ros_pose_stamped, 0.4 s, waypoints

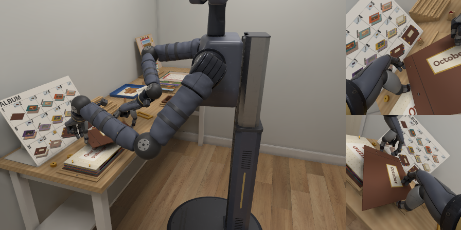R 457 35 878, 23 2 -97, 97 12 23, 55, tips 10 12 124, 23 82 125, 6 83 125, -10 40 66, -21 39 60. L 601 175 872, -3 -5 -100, -76 65 -1, 48, tips 15 -15 125, 23 -78 125, 6 -79 125, -10 -40 66, -21 -39 60. Base. Camera 49 1151 1436, 14 -91 -40, -99 -15 -1
right_pose: {position: {x: 0.4570, y: 0.0354, z: 0.8783}, orientation: {x: 0.658, y: 0.744, z: 0.085, w: 0.081}}
right_gripper: {position: 0.0554}
right_thumb: {thumb_x: 0.0104, thumb_y: 0.0120, thumb_z: 0.1242}
right_index: {index_x: 0.0233, index_y: 0.0824, index_z: 0.1250}
right_middle: {middle_x: 0.0061, middle_y: 0.0826, middle_z: 0.1252}
right_ring: {ring_x: -0.0097, ring_y: 0.0401, ring_z: 0.0660}
right_little: {little_x: -0.0212, little_y: 0.0388, little_z: 0.0595}
left_pose: {position: {x: 0.6014, y: 0.1746, z: 0.8722}, orientation: {x: 0.421, y: -0.907, z: 0.015, w: 0.022}}
left_gripper: {position: 0.0483}
left_thumb: {thumb_x: 0.0147, thumb_y: -0.0150, thumb_z: 0.1247}
left_index: {index_x: 0.0233, index_y: -0.0780, index_z: 0.1253}
left_middle: {middle_x: 0.0059, middle_y: -0.0786, middle_z: 0.1254}
left_ring: {ring_x: -0.0096, ring_y: -0.0397, ring_z: 0.0660}
left_little: {little_x: -0.0214, little_y: -0.0390, little_z: 0.0598}
base: {forward: 0.0000, left: 0.0000, turn_left: 0.000}

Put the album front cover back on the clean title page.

right_pose: {position: {x: 0.4876, y: 0.0489, z: 0.8803}, orientation: {x: 0.652, y: 0.749, z: 0.090, w: 0.080}}
right_gripper: {position: 0.0385}
right_thumb: {thumb_x: 0.0220, thumb_y: 0.0263, thumb_z: 0.1232}
right_index: {index_x: 0.0233, index_y: 0.0826, index_z: 0.1250}
right_ring: {ring_x: -0.0097, ring_y: 0.0401, ring_z: 0.0661}
right_little: {little_x: -0.0209, little_y: 0.0390, little_z: 0.0587}
left_pose: {position: {x: 0.5838, y: 0.2245, z: 0.8721}, orientation: {x: 0.546, y: -0.837, z: 0.024, w: 0.029}}
left_gripper: {position: 0.0487}
left_thumb: {thumb_x: 0.0217, thumb_y: -0.0148, thumb_z: 0.1237}
left_index: {index_x: 0.0242, index_y: -0.0780, index_z: 0.1248}
left_ring: {ring_x: -0.0096, ring_y: -0.0397, ring_z: 0.0661}
left_little: {little_x: -0.0213, little_y: -0.0391, little_z: 0.0599}
base: {forward: -0.0002, left: 0.0000, turn_left: 0.000}
